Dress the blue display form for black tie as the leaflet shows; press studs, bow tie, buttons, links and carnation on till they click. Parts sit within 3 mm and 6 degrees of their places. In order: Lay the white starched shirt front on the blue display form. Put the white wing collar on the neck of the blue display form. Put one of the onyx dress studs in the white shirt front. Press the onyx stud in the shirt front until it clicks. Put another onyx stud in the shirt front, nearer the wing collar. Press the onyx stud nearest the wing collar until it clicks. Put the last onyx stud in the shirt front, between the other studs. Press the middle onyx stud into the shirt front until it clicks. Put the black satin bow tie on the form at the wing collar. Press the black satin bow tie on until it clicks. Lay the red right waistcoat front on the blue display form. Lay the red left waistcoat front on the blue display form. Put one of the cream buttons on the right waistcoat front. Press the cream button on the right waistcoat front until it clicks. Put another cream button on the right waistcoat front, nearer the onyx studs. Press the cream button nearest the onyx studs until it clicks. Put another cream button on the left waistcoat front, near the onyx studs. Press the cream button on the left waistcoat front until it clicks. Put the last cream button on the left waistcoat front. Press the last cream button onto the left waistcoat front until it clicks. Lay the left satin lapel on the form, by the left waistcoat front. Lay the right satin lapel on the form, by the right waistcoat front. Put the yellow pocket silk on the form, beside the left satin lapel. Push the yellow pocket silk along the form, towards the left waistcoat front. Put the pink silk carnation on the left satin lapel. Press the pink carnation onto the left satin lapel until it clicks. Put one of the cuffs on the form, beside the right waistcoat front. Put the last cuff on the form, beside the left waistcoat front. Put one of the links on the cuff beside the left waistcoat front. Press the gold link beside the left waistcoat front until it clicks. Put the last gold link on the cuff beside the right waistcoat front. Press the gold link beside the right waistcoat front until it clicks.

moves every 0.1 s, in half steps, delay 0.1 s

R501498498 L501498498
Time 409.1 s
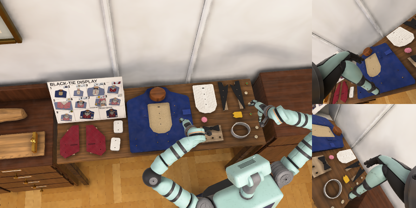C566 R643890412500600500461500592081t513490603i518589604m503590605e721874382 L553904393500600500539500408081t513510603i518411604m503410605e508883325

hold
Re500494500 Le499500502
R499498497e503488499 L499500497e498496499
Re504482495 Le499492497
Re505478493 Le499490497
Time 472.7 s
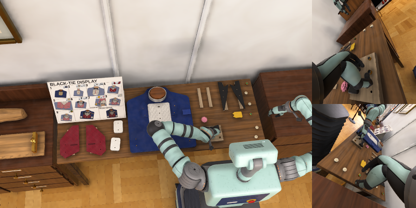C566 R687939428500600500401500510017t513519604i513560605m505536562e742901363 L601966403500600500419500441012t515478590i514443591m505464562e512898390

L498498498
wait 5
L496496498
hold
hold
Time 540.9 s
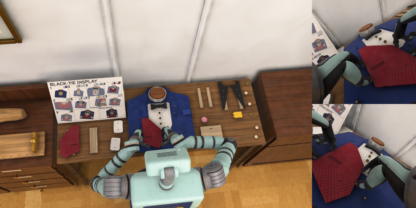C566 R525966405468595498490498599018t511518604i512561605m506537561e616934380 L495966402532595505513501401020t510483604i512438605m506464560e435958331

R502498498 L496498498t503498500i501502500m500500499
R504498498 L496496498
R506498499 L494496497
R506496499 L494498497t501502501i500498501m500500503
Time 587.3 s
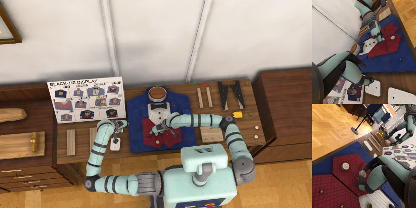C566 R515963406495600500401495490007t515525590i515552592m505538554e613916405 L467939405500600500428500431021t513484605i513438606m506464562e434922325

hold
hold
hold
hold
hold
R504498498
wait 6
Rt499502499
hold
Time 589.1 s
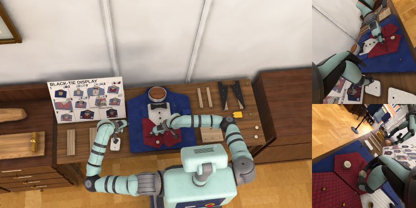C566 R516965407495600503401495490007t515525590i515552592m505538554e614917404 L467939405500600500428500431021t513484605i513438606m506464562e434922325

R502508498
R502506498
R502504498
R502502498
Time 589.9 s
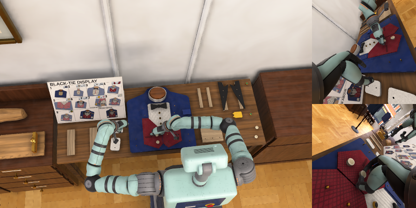C566 R516968406495600504401495490007t515525590i515552592m505538554e614919403 L467939405500600500428500431021t513484605i513438606m506464562e434922325

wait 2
Ri501496498
Rt500501500i500498499
Rt500499500i500501500
hold
Rt500498500i500502500
Rt500497500i500502500
Rt499494501i499506500m500500501
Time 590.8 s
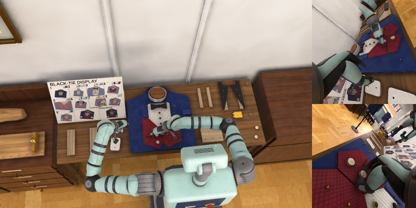C566 R516969406495600504401495490010t515524590i515553592m505538554e614919403 L467939405500600500428500431021t513484605i513438606m506464562e434922325

Rt499495500i499506499m500499504
Rt499498500m500499506
Rm500499506
R502496498m500500504
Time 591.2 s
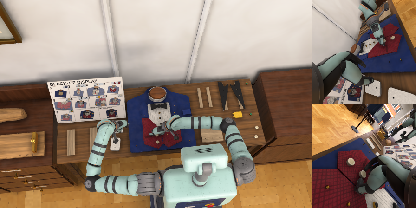C566 R516969407495600504401495490017t514518591i514559591m505537557e614919403 L467939405500600500428500431021t513484605i513438606m506464562e434922325

R502490498
R502484498m500500502
R502482498m500500501
R500484498
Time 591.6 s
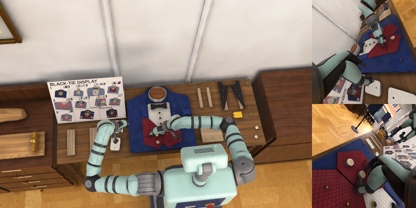C566 R516967407495600504401495490017t514519590i514560591m505537562e614918404 L467939405500600500428500431021t513484605i513438606m506464562e434922325

R492486497
R483490494
R478494495
R482498496
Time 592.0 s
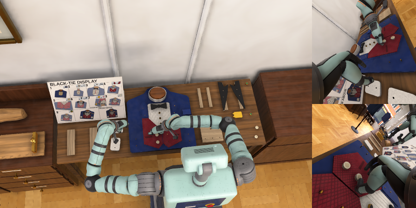C566 R514965406495600504401495490017t514519590i514560591m505537562e612917404 L468939405500600500428500431021t513484605i513438606m506464562e434922325

R490502497
R500506498
R502510498
R502510498
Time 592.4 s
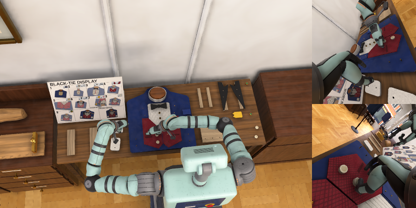C566 R511966406495600504401495490017t514519590i514560591m505537562e609917404 L467939405500600500428500431021t513484605i513438606m506464562e434922325

R502512498
R500514498
R500516498t501499502
R500516498
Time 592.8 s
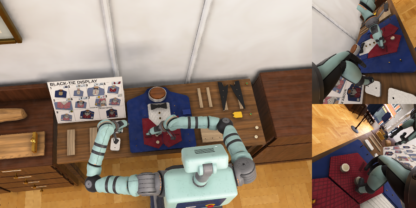C566 R511967406495600504401495490016t513520589i514560591m505537562e609918403 L468939405500600500428500431021t513484605i513438606m506464562e434922325

hold
hold
R498500498
R502486498t502498504
R516472500500504502500t502497504
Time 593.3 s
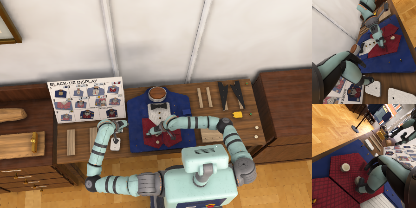C566 R511967406496600504401496490016t513520589i514560591m505537562e608918403 L468939405500600500428500431021t513484605i513438606m506464562e434922325

R538466501500510502500t501499501
R566478502500518502500t499501499
R588494507500522500500
R600502508498526500500
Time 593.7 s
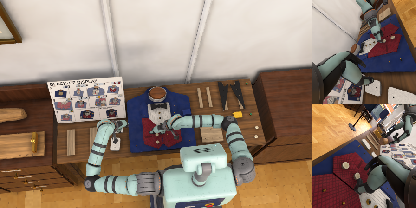C566 R516962407495600505400495495018t515518592i514560591m505537562e618916405 L467939405500600500428500431021t513484605i513438606m506464562e434922325

R604504508498528500500
R603504510498528500500
R604504508498528500500
R606504509498528498500
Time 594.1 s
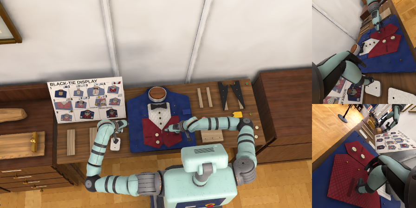C566 R541963409495600505402494518017t514519591i514560591m505537562e639917402 L468939405500600500428500431021t513484605i513438606m506464562e434922325

R606504509498530498500
R605504511500530500500
R605504511500528500500
R606504509498528500500
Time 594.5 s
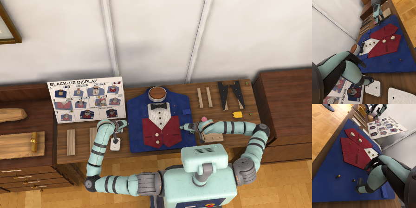C566 R564964411496600505408494540017t514519591i514560591m505537562e660916392 L468939405500600500428500431021t513484605i513438606m506464562e434922325

R604504508498528500500
R603504510500528498500
R603504510500528498500
R602502508498528500500
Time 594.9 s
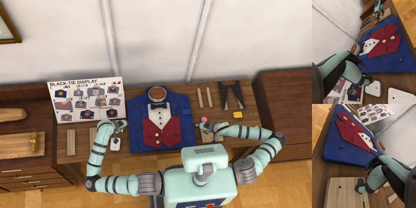C566 R587965414497600505419495558017t514519591i514560591m505537562e678910379 L468939405500600500428500431021t513484605i513438606m506464562e434922325

R602502508498530500500
R604504508500530500500
R603504510500528500500
R603504510500528500500
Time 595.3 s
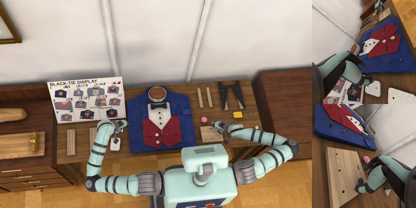C566 R610966416498600505434495575017t514519591i514560591m505537562e689900365 L468939405500600500428500431021t513484605i513438606m506464562e434922325

R602502508500528500500
R602502508500528500500
R602504508500530500500
R600504510500528500500
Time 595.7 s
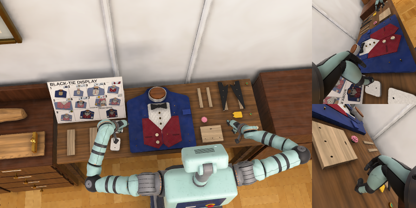C566 R630967418498600505449495586017t514519591i514560591m505537562e693888354 L468939405500600500428500431021t513484605i513438606m506464562e434922325

R596502509500526500500
R588502507500524500500
R580500506500522500500
R570500506500520498500
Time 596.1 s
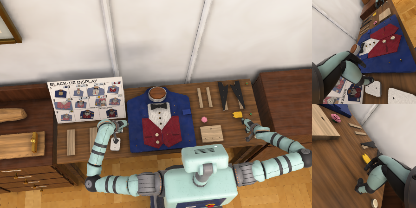C566 R654969421498600505470495595017t514519591i514560591m505537562e694880349 L468939405500600500428500431021t513484605i513438606m506464562e434922325

R562500505500518498500
R554500504500516500500
R546500503500514500500
R536500500500510498500
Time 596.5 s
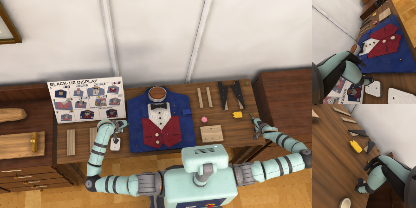C566 R666969422499600505482495598017t514519591i514560591m505537562e694877347 L468939405500600500428500431021t513484605i513438606m506464562e434922325

R524498501500508500500
R512496499
R506496499
R502498498
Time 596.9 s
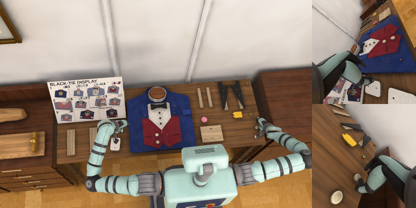C566 R673970423499600505490495599017t514519591i514560591m505537562e694877347 L468939405500600500428500431021t513484605i513438606m506464562e434922325

hold
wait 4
R498498498
hold
R498496498
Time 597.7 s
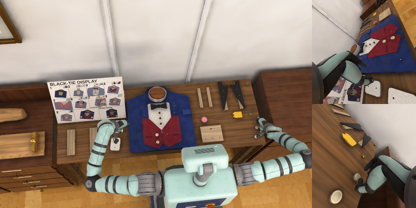C566 R674970423499600505490495599017t514519591i514560591m505537562e694877347 L468939405500600500428500431021t513484605i513438606m506464562e434922325

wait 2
R498506496502500498500
R499514494502502498500
R499516494
R498516496
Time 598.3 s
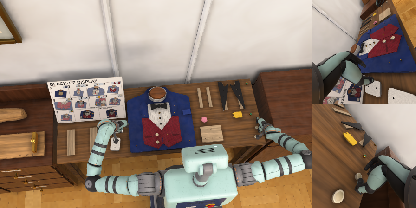C566 R673971422500600506490494599017t514519591i514560591m505537562e694879346 L468939405500600500428500431021t513484605i513438606m506464562e434922325

R500512498
R500508498
hold
hold
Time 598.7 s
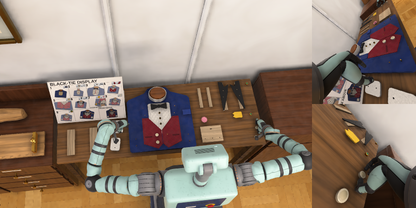C566 R673975422500600506490494599017t514519591i514560591m505537562e695882346 L468939405500600500428500431021t513484605i513438606m506464562e434922325

R500498498
hold
hold
Rt501505500i501495501
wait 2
Ri500495500
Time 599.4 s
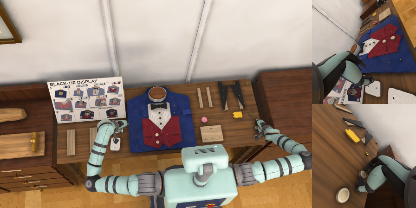C566 R673975422500600506490494599012t514522591i515557592m505537562e695882346 L468939405500600500428500431021t513484605i513438606m506464562e434922325

Ri500494500
Rt500501500
Rt499499500i500499499
Rt500501499i501498498m500500499
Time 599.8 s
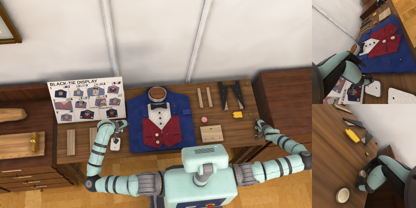C566 R673975422500600506490494599008t515524591i515552593m505537562e695882346 L468939405500600500428500431021t513484605i513438606m506464562e434922325

Rt500502498i501497497m500500497
Rt501504498i501496498
R500490498m500500497
R498478498m500500497
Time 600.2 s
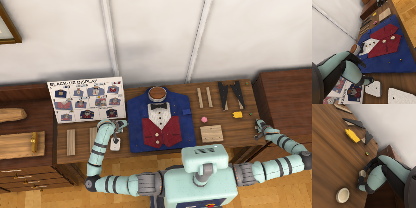C566 R673975422500600506490494599007t514524590i515552591m505537560e695882346 L468939405500600500428500431021t513484605i513438606m506464562e434922325

R488466497500496500500i500496499
R472456495500490500500m500500497
R453450492500486500500
R437450490500480500500
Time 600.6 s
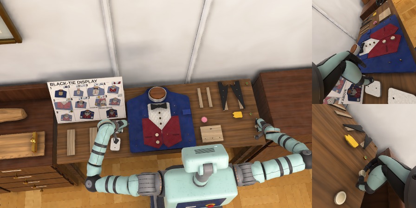C566 R671969422500600506487494599007t515525590i515552592m505537557e694876346 L468939405500600500428500431021t513484605i513438606m506464562e434922325

R421458490500474500500m500501498
R405476489500470502500
R395490485500466502500
R395496485500464500500
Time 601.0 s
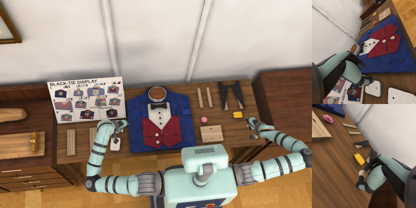C566 R656961421500600506472494596007t515525590i515552592m505537555e693873347 L468939405500600500428500431021t513484605i513438606m506464562e434922325

R395496487500466502500
R393496487500466502500e497552538
R395498487500466500500e490556547
R395498487500466500500e486562551
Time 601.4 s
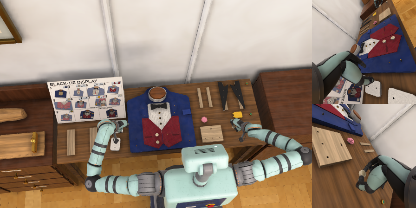C566 R630960417498600505445495583007t515525590i515552592m505538554e693884353 L468939405500600500428500431021t513484605i513438606m506464562e434922325

R395496487500466502500e477562556
R395496487500466502500e468560563
R395498487500466502500e460558568
R395498487502466500500
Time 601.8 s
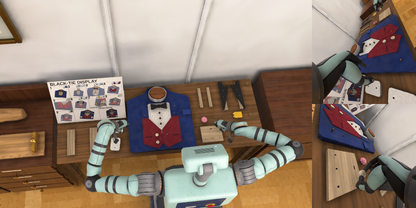C566 R606960415497600504425495566007t515525590i515552592m505538554e688897366 L468939405500600500428500431021t513484605i513438606m506464562e434922325

R395496487502466500500
R395496487500466502500
R395496487500466502500
R395496485500466502500
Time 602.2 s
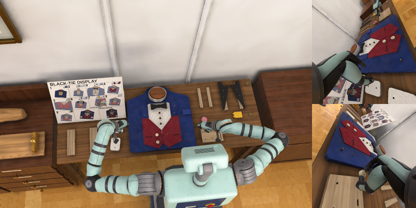C566 R583961413496600503411495545007t515525590i515552592m505538554e676909382 L468939405500600500428500431021t513484605i513438606m506464562e434922325

R397496486500468500500
R399496488500468500500
R405496489500470502500
R415496490500472502500
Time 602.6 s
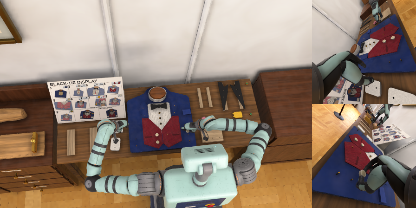C566 R559961410495600502402495520007t515525590i515552592m505538554e657914396 L468939405500600500428500431021t513484605i513438606m506464562e434922325

R425498491502476502500
R435500490502480502500
R445504491500482502500
R455506493500484500500
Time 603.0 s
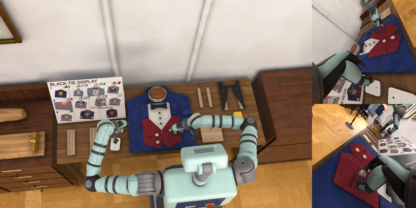C566 R542961408495600501400495501007t515525590i515552592m505538554e640915403 L467939405500600500428500431021t513484605i513438606m506464562e434922325

R464506496502488500500
R472506497502492502500
R482502496500494502500
R494498497
